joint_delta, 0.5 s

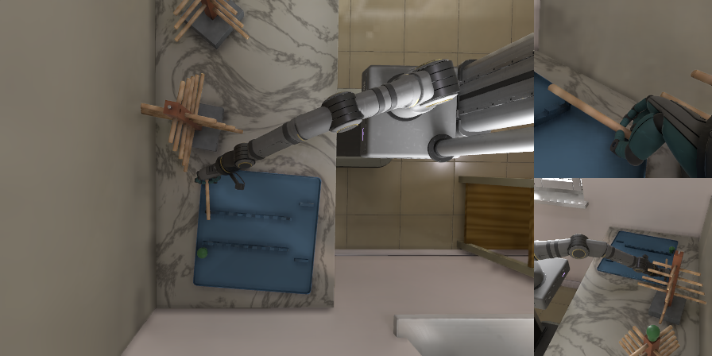R joints -18 77 7 48 24 1 -2, 697 281 24, 18 42 -89, 98 0 20, 1, tips 14 29 90, 16 47 91, 5 37 57. Torso joints 570. Base. Camera 516 226 1106, -3 3 -100, -100 -1 3

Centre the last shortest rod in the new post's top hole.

R327417153510593740828499t502511495i502489494m500500497 B500500500
